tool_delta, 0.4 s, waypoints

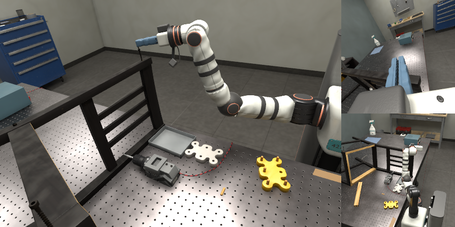R -131 234 799, -97 14 22, 23 8 97, 3. Camera 627, -5 56 82, 100 10 0

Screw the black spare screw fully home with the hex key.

R496494504440499500499
